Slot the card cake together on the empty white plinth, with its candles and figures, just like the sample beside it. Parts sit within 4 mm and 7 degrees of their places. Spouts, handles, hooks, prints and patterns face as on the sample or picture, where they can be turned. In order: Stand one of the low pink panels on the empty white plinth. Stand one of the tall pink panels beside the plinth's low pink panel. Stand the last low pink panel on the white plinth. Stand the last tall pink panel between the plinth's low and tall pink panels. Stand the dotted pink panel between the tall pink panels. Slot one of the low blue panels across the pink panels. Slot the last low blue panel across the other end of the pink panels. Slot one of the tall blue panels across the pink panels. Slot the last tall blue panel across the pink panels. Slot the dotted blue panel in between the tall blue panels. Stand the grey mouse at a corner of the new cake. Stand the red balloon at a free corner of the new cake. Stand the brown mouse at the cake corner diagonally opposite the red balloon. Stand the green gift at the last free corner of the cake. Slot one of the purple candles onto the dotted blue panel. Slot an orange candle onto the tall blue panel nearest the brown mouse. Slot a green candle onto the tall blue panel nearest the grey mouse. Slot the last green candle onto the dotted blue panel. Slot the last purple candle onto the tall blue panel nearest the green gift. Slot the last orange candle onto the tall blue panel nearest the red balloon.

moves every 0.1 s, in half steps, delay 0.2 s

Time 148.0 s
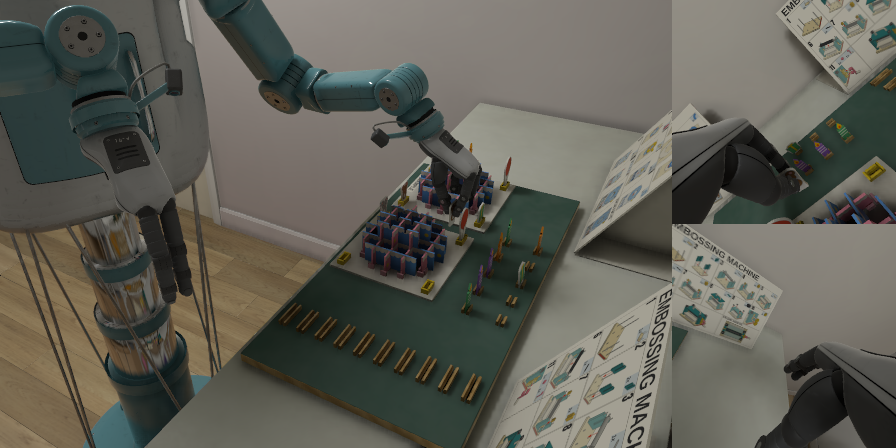C535 R452598374500600500548500412096t515488623i521606624m504606625e371546369 L544644464503600498412503547000t515460624i517447626m507455564e472611528

L391502508498498499500
L393510508498496499500e408488532
L395524507e428470549
L404542506499498497500e451458558
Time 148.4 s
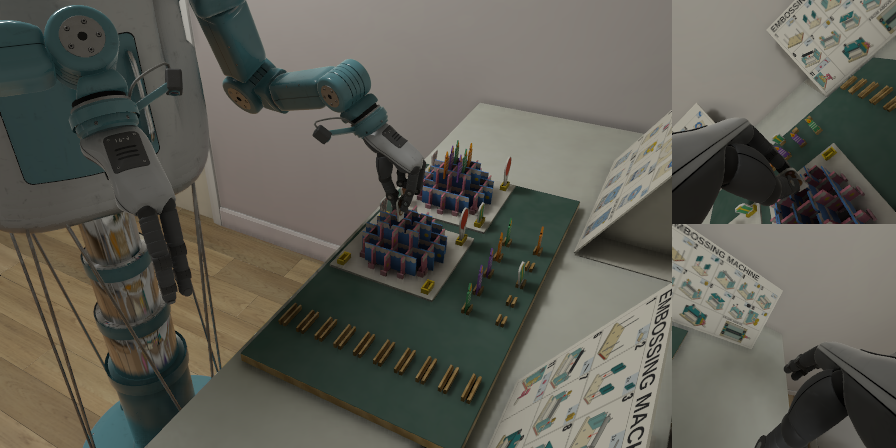C535 R452598374500600500548500412096t515488623i521606624m504606625e371546369 L522643466505600498411505546000t515460624i517447626m507455564e453612534

L427564505e478460552
L451578503t502490497m500500499e490476531
L476570503e493492508
L491548501e490502497
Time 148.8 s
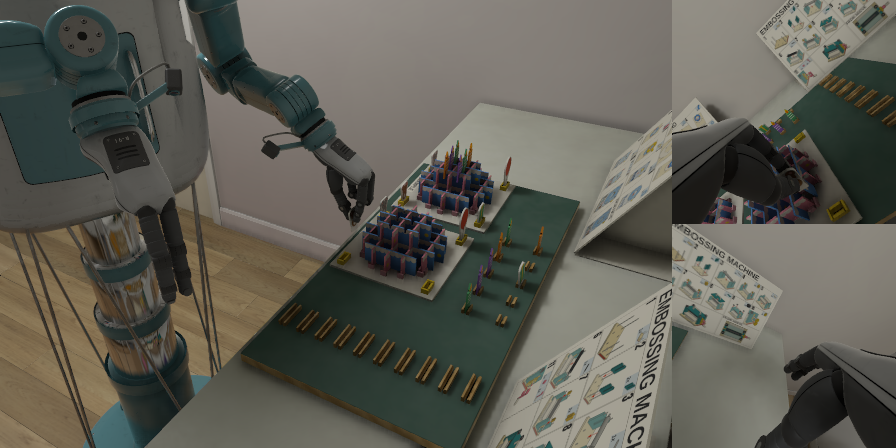C535 R452598374500600500548500412096t515488623i521606624m504606625e371546369 L503650468507600497411508544000t515460624i517447626m507455564e442606544

L498524499e495502494
Le501502498
hold
hold
